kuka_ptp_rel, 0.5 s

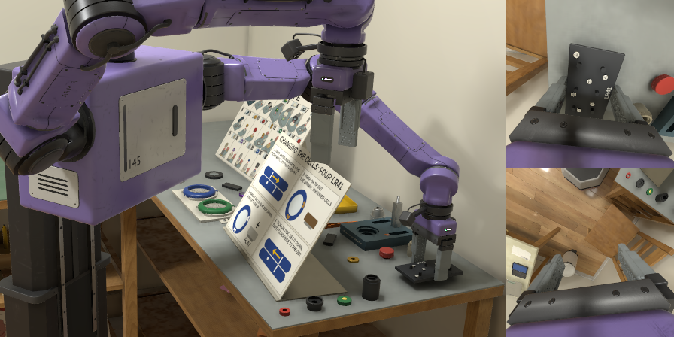R joints 138 17 63 82 102 108 -161, 488 -46 431, 0 0 -100, 0 100 0, 94. L joints 92 59 53 70 87 67 -141, 527 483 30, 0 0 -100, -78 62 0, 75. Torso joints 789. Base. Camera 874 -1049 742, -44 84 -31, 88 47 4

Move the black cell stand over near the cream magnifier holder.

R: PTP_REL {A1 -0.14, A2 -0.17, A3 -0.05, A4 -0.26, A5 -0.01, A6 0.02, A7 -0.11}
L: PTP_REL {A1 16.10, A2 6.22, A3 0.40, A4 7.97, A5 -9.29, A6 18.48, A7 -4.44}
L: GRIP(64.0)
